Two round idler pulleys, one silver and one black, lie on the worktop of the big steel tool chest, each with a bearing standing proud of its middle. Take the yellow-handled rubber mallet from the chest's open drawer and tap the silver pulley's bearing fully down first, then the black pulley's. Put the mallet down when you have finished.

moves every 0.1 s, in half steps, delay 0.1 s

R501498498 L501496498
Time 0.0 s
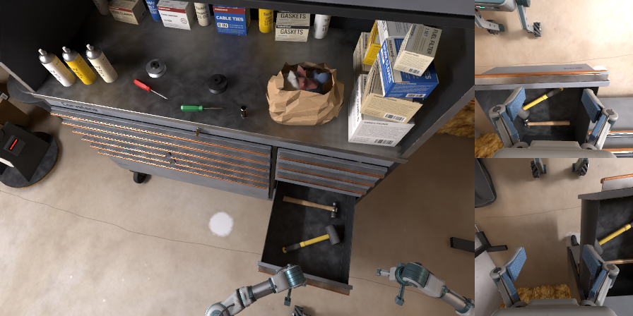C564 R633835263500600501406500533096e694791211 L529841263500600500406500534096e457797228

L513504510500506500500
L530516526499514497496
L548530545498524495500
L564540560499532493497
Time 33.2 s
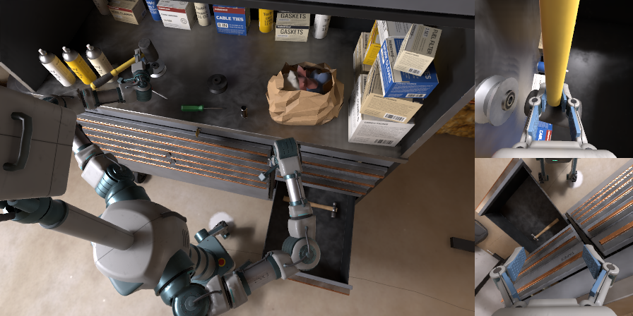C564 R520754354500600500438500579096e527723276 L375707486478500598489401498022e320685391

L510682476461500490500
L513666484
L503532497496500500500
L504504500498502504500
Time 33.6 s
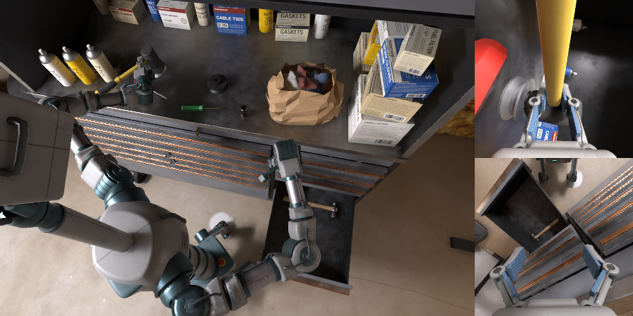C564 R520753352500600501438500579096e528723276 L376727483478513597484402509023e322690394

L500478504502502505500
L496382509521500507500
L490314509535500509500
L496480489498500499500
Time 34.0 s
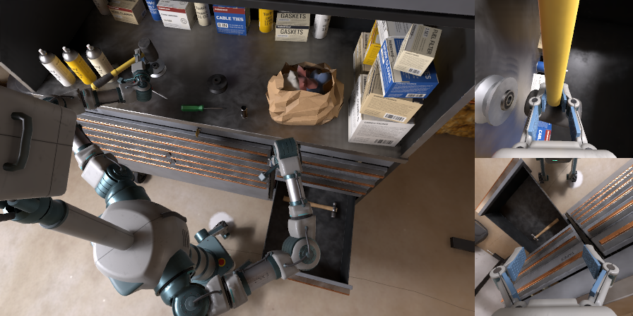C564 R520753354500600500438500579096e527723276 L374705486478499598488401497022e320686391

L510682476461500490500
L513666484
L503530497496500500500
L504504500496500505500
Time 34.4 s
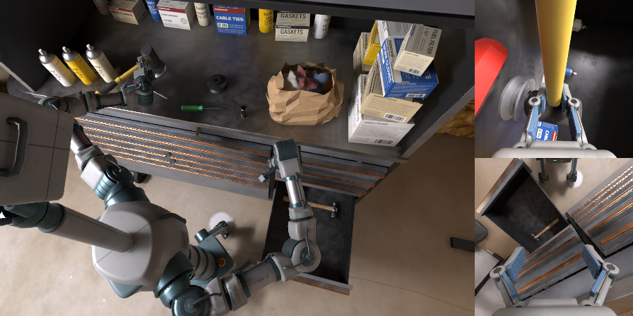C564 R520753352500600501438500579096e528723276 L376727483478513597483402509023e322690394

L500478504502500505500
L494382508523502508500
L488316508535500509500
L496478489498500499500
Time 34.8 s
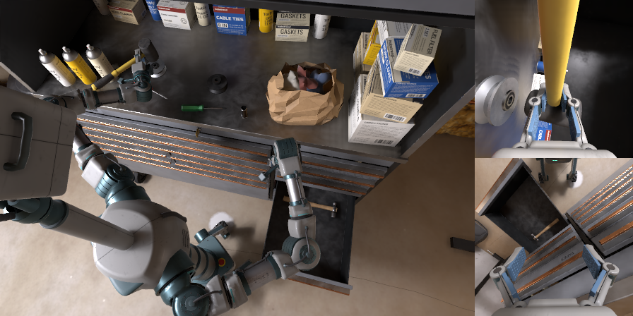C564 R520753354500600500438500579096e527723276 L375707486478500598489401497022e320686391

L512680477461500490500
L513662484
L503534497494500499500
L504504500496502505500
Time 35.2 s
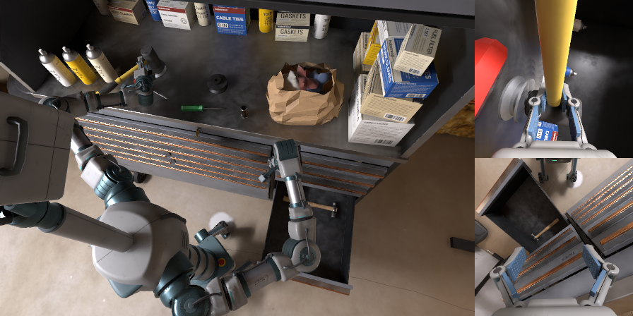C564 R520753352500600501438500579096e528723276 L376727483478513597483402509023e322691394

L502482501498500504500
L502410501501500503500
L501342498506500502500
L498372488
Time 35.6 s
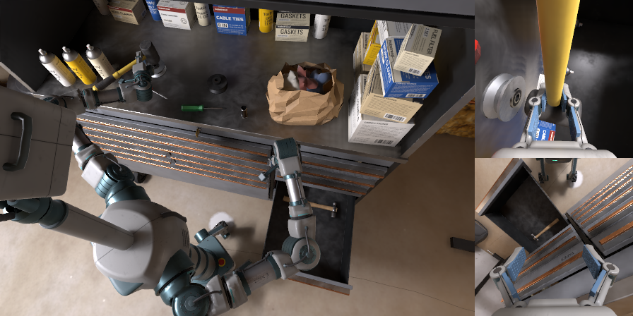C564 R520753354500600500438500579096e527723276 L376707485478512597486401510022e320686391

L499446487
hold
L501496498503500499500
hold
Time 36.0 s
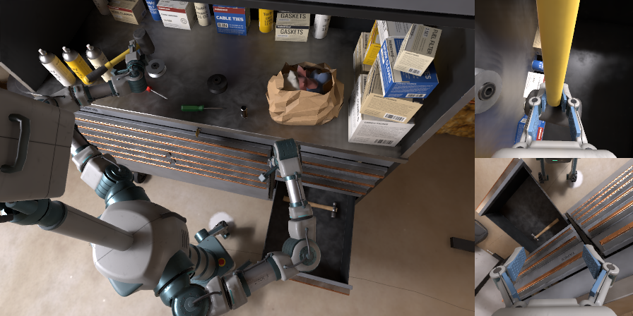C564 R521753353500600501438500579096e528723275 L376705484478511597486401508022e319685390

hold
hold
hold
hold
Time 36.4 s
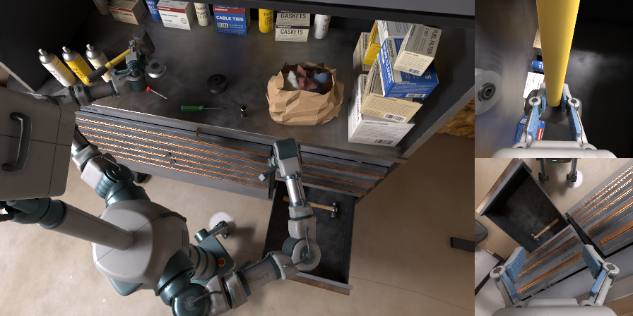C564 R520753354500600500438500579096e528723275 L376705484478511597486401508022e319685390

L501494494
L499494493
hold
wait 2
L491464496522500505500
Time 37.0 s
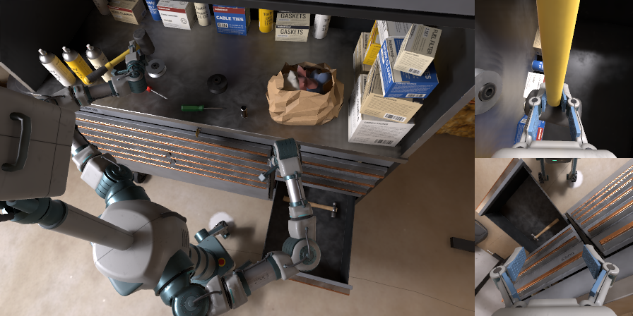C564 R520753354500600500438500579096e528723275 L376705484478511597486401508022e319685390

L485464496534500508500
L494598489498500499500
L510728482458500491500
L512670488
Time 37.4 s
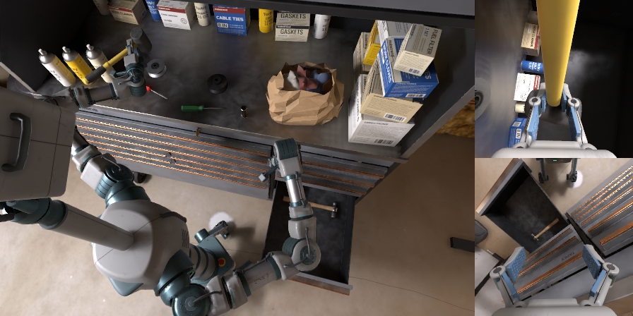C564 R520753353500600501438500579096e528723275 L375725482479512597485401509022e321689393

L502532494494500499500
L503500499496502505500
L500472504501500507500
L494378508522500509500
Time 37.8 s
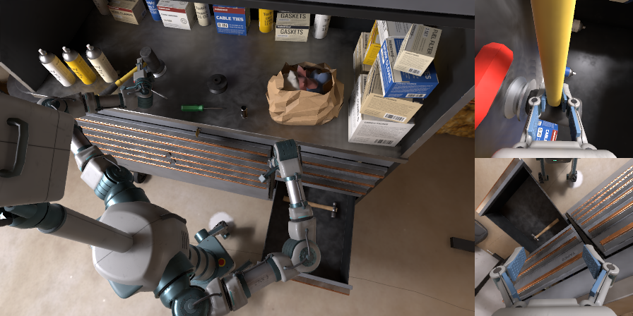C564 R520753353500600501438500579096e527723276 L375727482479512597486401509022e321690393

L487314505535500509500
L496480489499500497500
L511682479461500490500
L514660487
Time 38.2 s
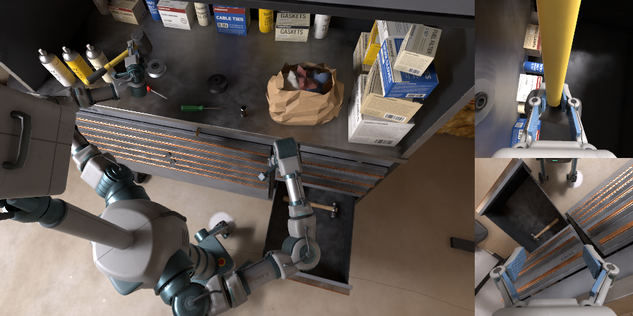C564 R520753353501600501438500579096e528723275 L374718483479508597486401505022e321689393

L503530497496500500500
L504500500498502506500
L501472503502502505500
L494378508521500507500
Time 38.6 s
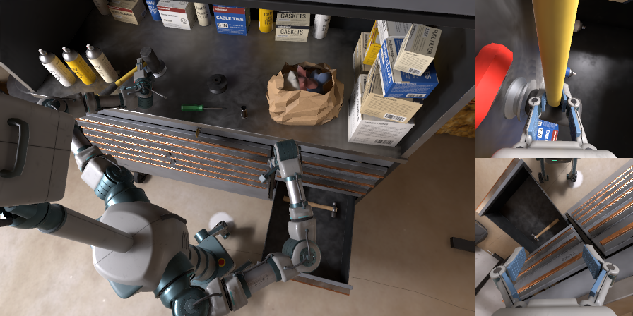C564 R520753353500600501438500579096e527723276 L375727482479512597486401509022e321689393

L488316508535500509500
L498484490498500499500
L511682479461500490500
L513662486
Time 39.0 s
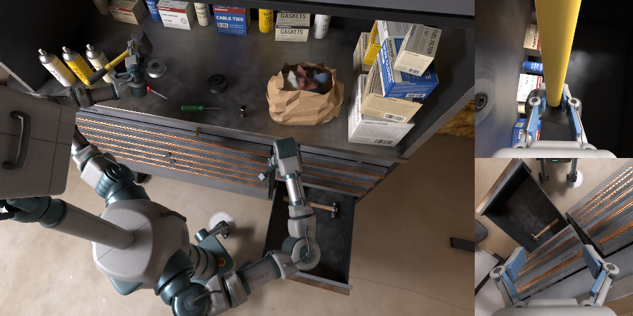C564 R520753353501600501438500579096e528723275 L375725482479512597486401509022e321689393

L504534495496500498500
L504500500494502504500
L500472504501502507500
L494378508523502508500
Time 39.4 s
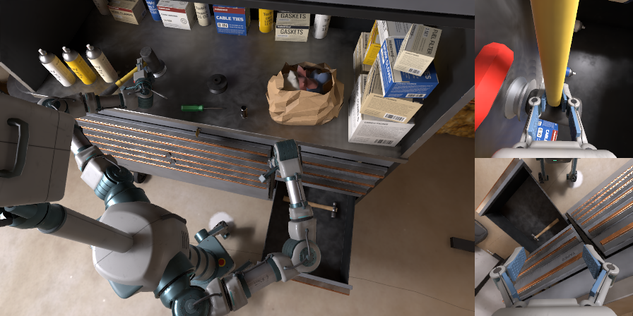C564 R520753353500600501438500579096e527723276 L375727482479511597486401509022e321690393

L489316506534500508500
L496484489498498499500
L511682479461500490500
L513666486
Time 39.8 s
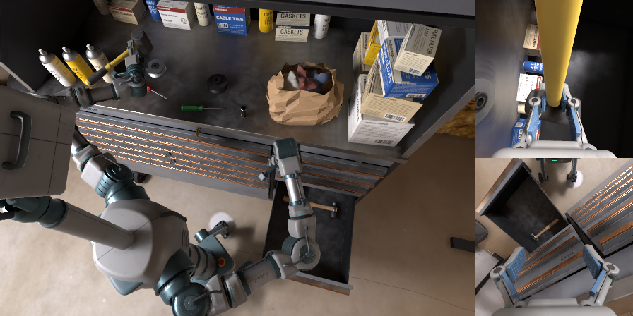C564 R520753353501600501438500579096e528723275 L374718483479508597487401505022e321689393

L503530497496500498500
L504500500498500506500
L501472503502500505500
L492380508521500507500
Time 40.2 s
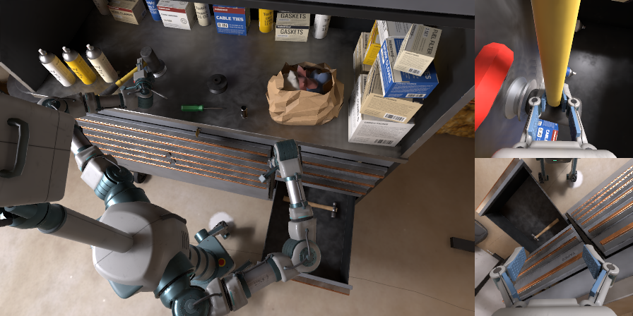C564 R520753353500600500438500579096e527723276 L375727482478511597486401508022e321690393

L487316505535500509500
L498484490498500499500
L513682480459500489500
L513664486470500494500
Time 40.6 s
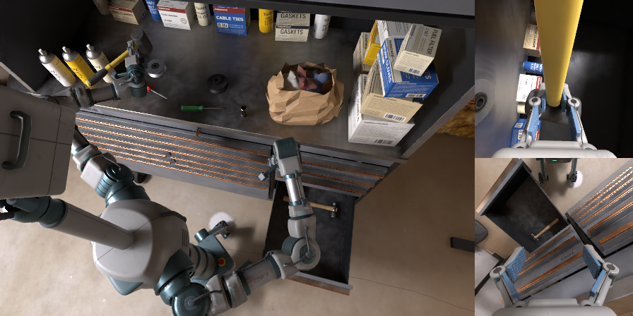C564 R520753353501600501438500579096e528723275 L374718483479508597486401505022e321689393

L503532497496500500500
L503500499498502506500
L501478503500502504500
L500406500503500503500
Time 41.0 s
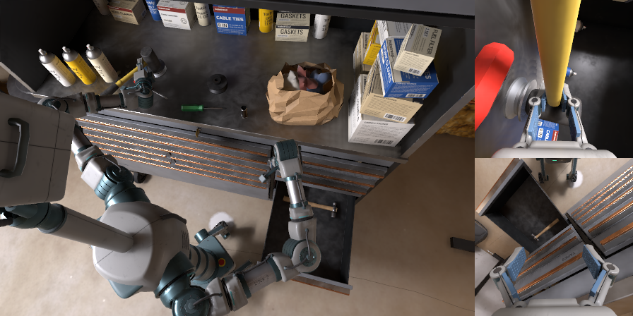C564 R520753353500600501438500579096e527723276 L375728482479512597485402509022e321690393

L499340497
L500370489504500500500
L501444487
hold
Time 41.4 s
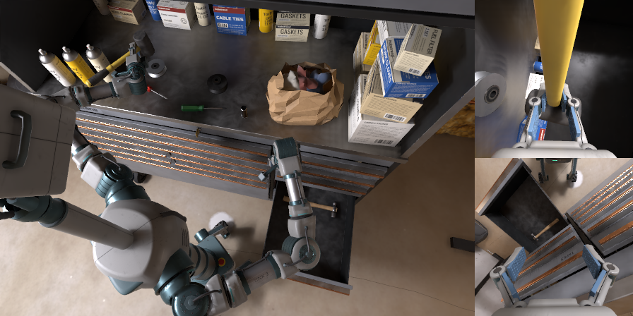C564 R520753353501600501438500579096e528723275 L375705482478510597486401507022e318684389

hold
L488472502520500504500
L481472503533500505500
L494604493496500498500
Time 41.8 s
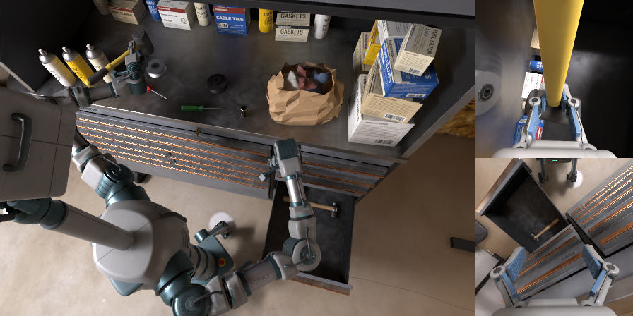C564 R521753354500600500438500579096e528723275 L374702483478500598488401497022e318684389

L512732483458500491500
L513670486468500493500
L504528495496500498500
L507502499491502505500
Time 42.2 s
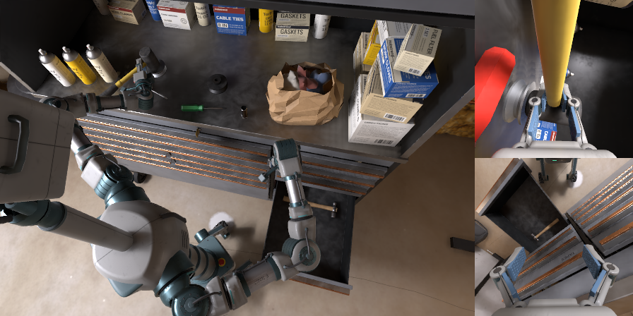C564 R520753353501600501438500579096e527723276 L374728481478510597483402506023e321690394

L503476503499502506500
L494382508520502509500
L487316505535500509500
L496482489499500497500
